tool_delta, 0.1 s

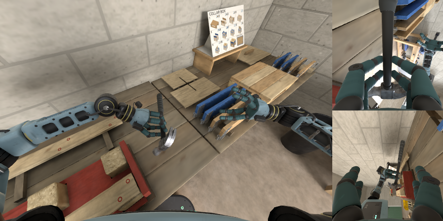R 253 361 327, -97 0 26, 0 100 0, 112, tips 19 -66 131, 19 66 131, -19 66 131, -19 -66 131. L -17 423 254, 79 62 -3, 61 -77 19, 13, tips 19 14 130, 19 -15 131, -19 -15 131, -19 14 131. Base. Head 0 50. Camera 592, 0 77 63, 100 0 0

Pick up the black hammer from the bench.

R499500501t500501500i500500500r500500500 L471513496481491508487t500478489i500536477m500536477r500464477 B500500500 E500500
